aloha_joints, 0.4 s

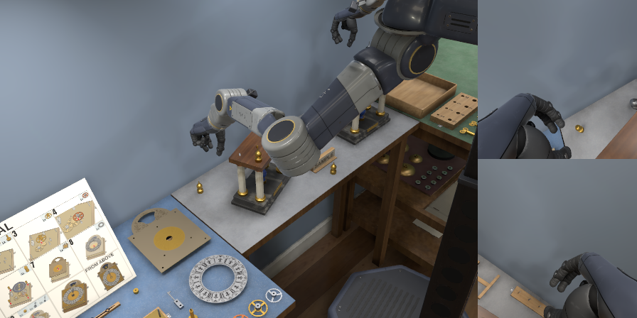R joints 75 85 -106 120 42 -62 70, 445 -281 1133, 0 -1 -100, 98 -18 0, 28, tips 15 25 125, 24 68 125, 6 68 125, -10 40 66, -21 39 59. L joints 64 65 -102 83 51 -43 26, 553 296 1022, -2 0 -100, -99 12 2, 27, tips 15 -26 124, 23 -68 125, 6 -68 125, -10 -41 66, -21 -40 59. Torso joints 795. Base. Camera -210 1108 1889, 49 -60 -63, -80 -59 -7
[1.109, 1.140, -1.773, 1.450, 0.885, -0.756, 0.461, 0.28, 0.015, -0.026, 0.124, 0.023, -0.068, 0.125, 0.006, -0.068, 0.125, -0.010, -0.041, 0.066, -0.021, -0.040, 0.059, 1.306, 1.479, -1.850, 2.095, 0.725, -1.084, 1.221, 0.29, 0.015, 0.025, 0.125, 0.024, 0.068, 0.125, 0.006, 0.068, 0.125, -0.010, 0.040, 0.066, -0.021, 0.039, 0.059, 0.795, 0.000, 0.000, 0.000]

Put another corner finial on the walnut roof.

[0.875, 0.993, -1.729, 1.038, 0.784, -0.577, 0.515, 0.29, 0.015, -0.025, 0.124, 0.024, -0.068, 0.125, 0.006, -0.069, 0.125, -0.010, -0.041, 0.066, -0.022, -0.040, 0.058, 1.307, 1.480, -1.849, 2.096, 0.727, -1.083, 1.220, 0.29, 0.015, 0.026, 0.125, 0.024, 0.068, 0.125, 0.006, 0.068, 0.125, -0.010, 0.040, 0.066, -0.021, 0.039, 0.059, 0.795, 0.000, 0.000, 0.000]
